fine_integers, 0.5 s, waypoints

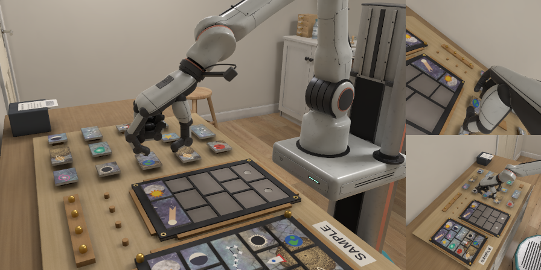R 651 77 66, 6 -1 -100, 100 -4 6, 29, tips 23 31 156, 23 102 158, 9 62 105, -14 57 94, -30 55 84. Base. Camera 910 820 442, -41 -82 -39, -89 45 0
65101,7674,6619,22285,21455,593,2927,2334,3123,15633,2328,10175,15808,880,6185,10539,-1405,5693,9369,-3002,5546,8418,0,0,0

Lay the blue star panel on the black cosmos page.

56631,-8749,5600,22622,21701,56,2929,2336,3128,15641,2335,10216,15837,881,6186,10551,-1418,5723,9338,-2955,5540,8418,-9,-15,-1
